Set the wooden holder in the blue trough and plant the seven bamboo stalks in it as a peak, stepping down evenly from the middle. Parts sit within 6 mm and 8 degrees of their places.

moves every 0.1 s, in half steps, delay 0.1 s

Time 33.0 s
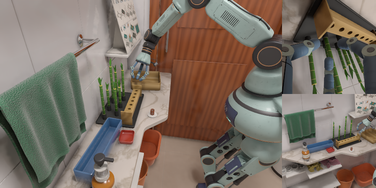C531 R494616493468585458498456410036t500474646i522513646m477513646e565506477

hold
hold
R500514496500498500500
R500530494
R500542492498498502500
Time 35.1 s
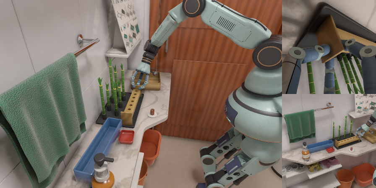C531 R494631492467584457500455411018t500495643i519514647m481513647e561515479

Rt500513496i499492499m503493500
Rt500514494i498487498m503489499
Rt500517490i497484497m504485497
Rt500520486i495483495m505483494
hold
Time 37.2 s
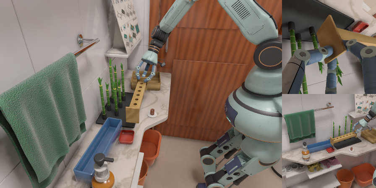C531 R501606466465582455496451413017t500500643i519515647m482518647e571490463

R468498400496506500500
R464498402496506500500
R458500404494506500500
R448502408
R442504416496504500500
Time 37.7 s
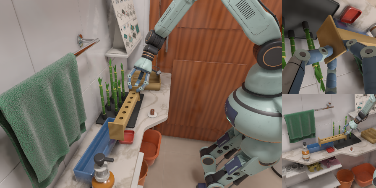C531 R491606440464582455491449415017t500500643i519515647m482518647e568488450

R436504424496504500500
R432506432496504502500
R438506448
R448504464
R466502480
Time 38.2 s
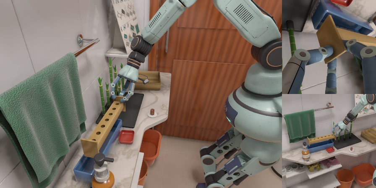C531 R474608421463581455488448415017t500500643i519515647m482518647e560494441

R482500490
R492500496
hold
R500498500
hold
R500498500496500500500
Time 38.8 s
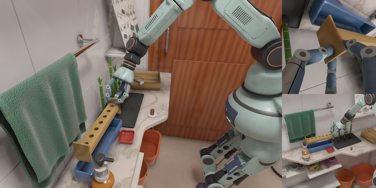C531 R470608419462581455488448415017t500500643i519515647m482518647e557497440

hold
hold
R500504498502502500500
R498510494508504500500
R498514492508502502500
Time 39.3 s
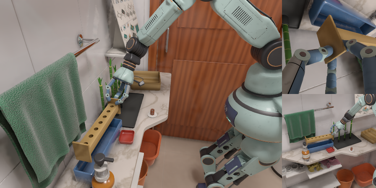C531 R470609419462582456487449415017t500500643i519515647m482518647e557497440

R498514494
R500510500500500500500
hold
R500500500
hold
hold
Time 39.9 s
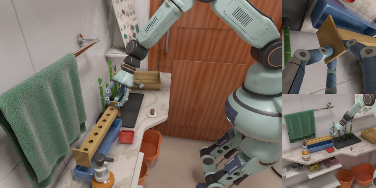C531 R470612418462583460487452413017t500500643i519515647m482518647e556498438

R500502500
R498506498502500500500
R498508498
R498508496502500498500
R498508496502500498500
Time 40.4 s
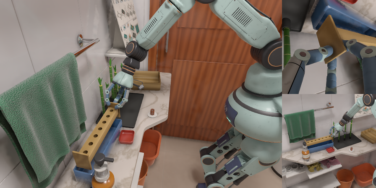C531 R470613418462584461487454412017t500500643i519515647m482518647e556499437

R498508494
R500508494
R500508494
R500510496
R498510498
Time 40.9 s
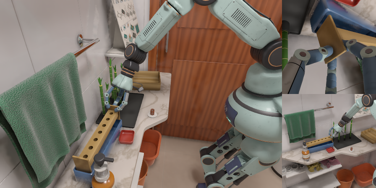C531 R469616416463585462487455412017t500500643i519515647m482518647e554500436

R500510500
R500510502
R500510502
R500510502498500502500
R500510500
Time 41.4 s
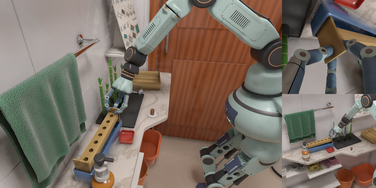C531 R469619416463585462487455412017t500500643i519515647m482518647e553502436

R500510500496502502500
R500510500
R500510502
R500510502
R500510500496500500500
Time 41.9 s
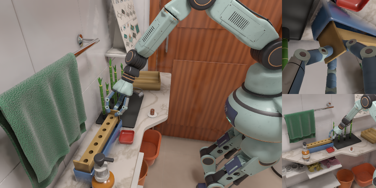C531 R469622416462584462486454412017t500500643i519515647m482518647e552504437

R500510500
R500510500
R500510500
R500510500496500502500
R500510502
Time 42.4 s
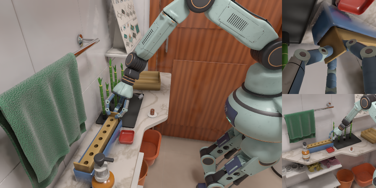C531 R469625416462584461486453413017t500500643i519515647m482518647e550506437

R500510502
R500510500
R500510500
R500510500496500500500
R500510500
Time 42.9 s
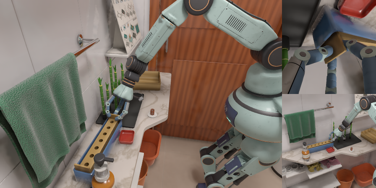C531 R469629416461583460487452413017t500500643i519515647m482518647e549509438

R500510500496500502500
R500508500
R500506502
hold
hold
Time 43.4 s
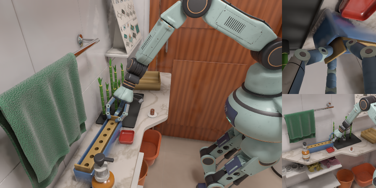C531 R469631417461582459487451414017t500500643i519515647m482518647e548511438

Rt500511493i503497499m499499500
Rt500492499i506495499m497502500
Ri507492498m495502500
Rt500492499i506490498m495500500
R500502500t500491498i504490498m498499500
Rt500490499i502492500m502499500
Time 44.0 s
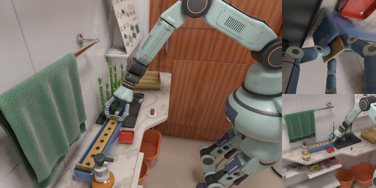C531 R469630416461582458487450414026t500493641i524511645m478520647e548511438

Rt500487502i499494501
Rt500479507i495497502
Rt500475509i492500502
Rt500487506i492503501
Rt500504501i495505500
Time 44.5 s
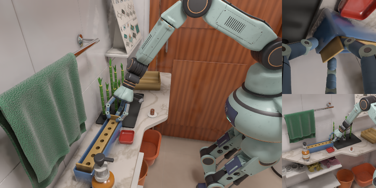C531 R469630416461582458487450415039t500467647i519511648m480519647e548511438

Rt500511499i500505499
Rt500509498i505503499m500499500
Rt500503499i506499499m498497499
R500494498502498500500t500499500i506498500m498494499
R500480492
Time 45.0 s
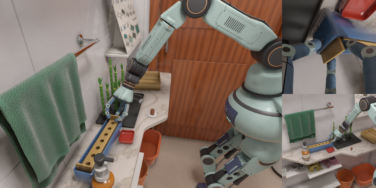C531 R469631416461582458487450414034t500476646i520514646m479517647e548511438

R500464492500500502500
R502450500500502504500t500499500
R512452510498510498500
R524464514494520488500
R536480516492532480500
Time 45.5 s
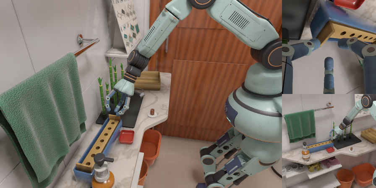C531 R471620417459582460483450415036t500474647i522513647m478513646e552503438

R544490518490544472500
R550498520492552470500
R552500520498554472500
R548502518510546484500
R542502516528534500500
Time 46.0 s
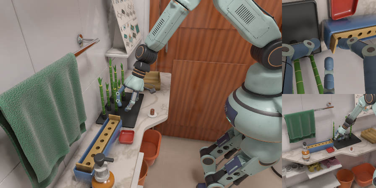C531 R483619422464589472439455435036t500474646i522513647m478513646e559495437

R534502512536524512500
R526500508534514514500
R522504510530508512500
R516504510526504510500
R514504508526504510500
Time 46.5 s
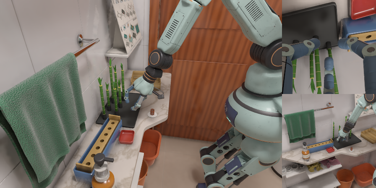C531 R490619426453588504432467434036t500474646i522513647m478513646e564488429

R518504510524510512500
R524504516518522520500
R524504520510532526500
R522502520498536530500
R522502522486538530500
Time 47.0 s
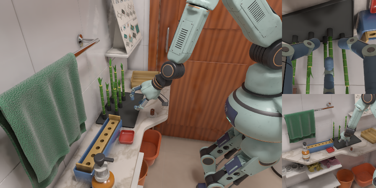C531 R495619431442577527426464443036t500474646i522513647m478513646e564489423

R520504524478538532500
R518504524476538534500
R516504524472534536500
R516504524468532536500
R514502526464532536500
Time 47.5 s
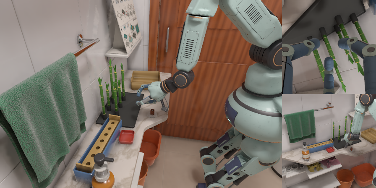C531 R500619438430564533429433479036t500474646i522513647m478513646e560493422

R514504526460530538500
R510504526456530540500
R508504526454528538500
R506502526450526538500
R504502526446524540500
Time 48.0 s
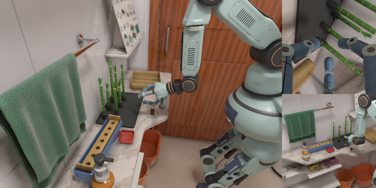C531 R502620444419550531457414527036t500474646i522513647m478513646e555500427

R500504526444522540500
R496504526442520540500
R492504526442518538500
R488504524440516538500
R482502526438514542500
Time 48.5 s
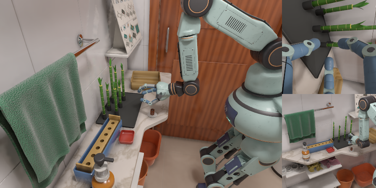C531 R501620451410535525495434575036t500474646i522513647m478513646e548510436

R476504526436510544500
R470504528436506546500
R464504526442502544500
R458504522456500536500
R460504516470498528500
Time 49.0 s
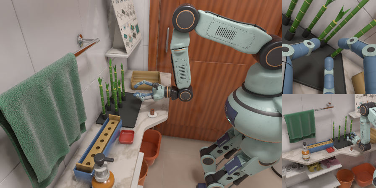C531 R493620458402510518517489598036t500474646i522513647m478513646e543526447

R470502510486498518500
R482500504
R492500500502500502500
R498500500
hold
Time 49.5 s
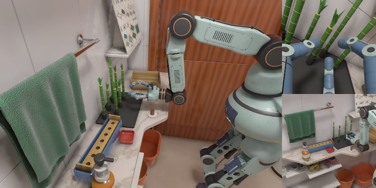C531 R487620459401501517517499599036t500474646i522513647m478513646e541533450

hold
R484500502
R468500504
R458500504498500500500
R456500504
R458500506
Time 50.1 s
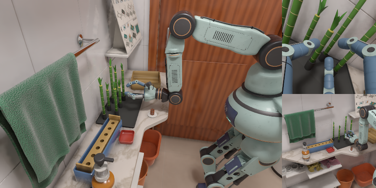C531 R481620460401500517517500599036t500474646i522513647m478513646e541533449

R462500506
R474500504500500498500
R484500502
R492500502
hold
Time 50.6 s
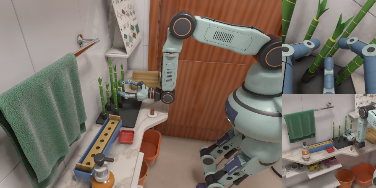C531 R472621461401501517517500599036t500474646i522513647m478513646e541533449

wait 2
Rt500502501i498499501m502499501
hold
Rt500502501
Rt500502501i497498500m502499500
Rt500502501m503499500
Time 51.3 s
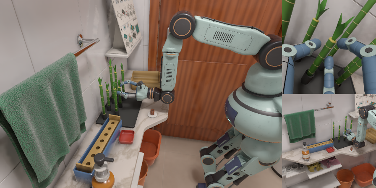C531 R472621461401501517517500599032t500476648i521512648m479512647e541533449

Rt500502500i497498499
Rt500503500i497498499m503498500
Rt500504499m502498499
hold
Rt500504499
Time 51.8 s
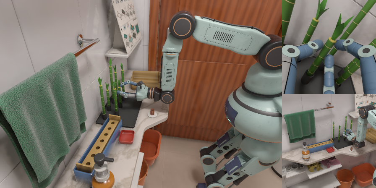C531 R472621461401501517517500599023t500480648i517510647m483510647e541533449

hold
Rt500503500
R500496500t500503500m501500500
R500482500m501499500
R500464500t500504499m502499500
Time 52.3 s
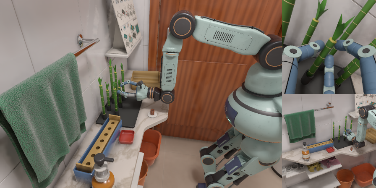C531 R472620461401501517517500599022t500483648i517510647m483510647e541532449

R500446500t500506498i499498500m501498500
R500434498t500507497i499497500
R500428498t500507497m501497500
R502430496
R510438486500498500500
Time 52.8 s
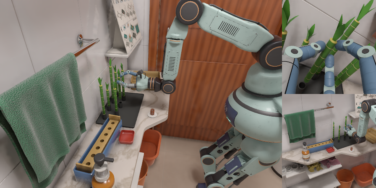C531 R472604461401501517517500599021t500485647i517511647m483511648e546518447

R520452470500496500500
R526470446500490502500
R528488424500486502500
R522498408500482500500
R508500400502478500500
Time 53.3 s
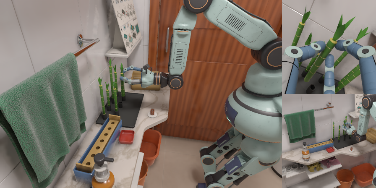C531 R478595447400501509509500600021t500485647i517511647m484511648e550507442

R498500396502476502500
R494502396500476502500
R490500394500474500500
R490500396500474500500
R490500396500474500500
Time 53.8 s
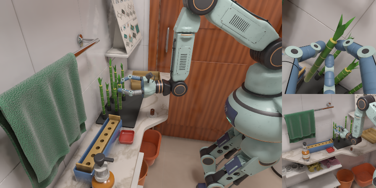C531 R478595418401501487487499599021t500485647i517511647m484511648e550508430

R488500396500474500500
R488500396500476500500
R486500398500476500500
R480504398500476500500
R472508402500478500500
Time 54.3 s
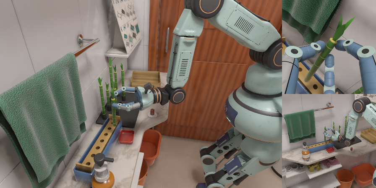C531 R474595387407500463463499593021t500485647i517511647m484511648e549510417

R462512404500482500500
R454514408502484500500
R448518414502486500500
R444520424500490500500
R448520440500492500500
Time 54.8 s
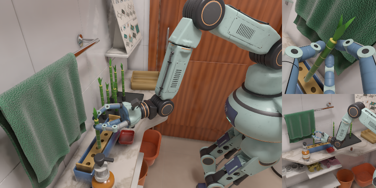C531 R462600362413500451451498587021t500485647i517511647m484511648e547519407

R458516456
R472510474500498500500
R484506486
hold
R498500500
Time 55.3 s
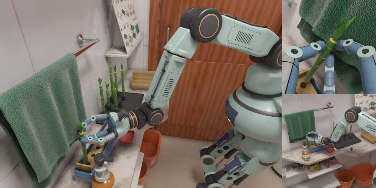C531 R455602355414500449449498586021t500485647i517511647m484511648e546525404

hold
hold
R500506502498498496500
R500514506
R500518506498500496500
R500520504
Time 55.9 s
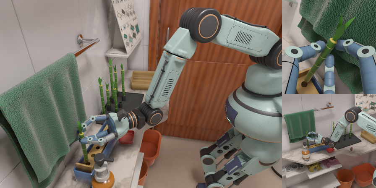C531 R455604356415501448448500585021t500485647i517511647m484511648e545525405

R500526502498500498500
R500532502
R500542502
R500548500
R500544500
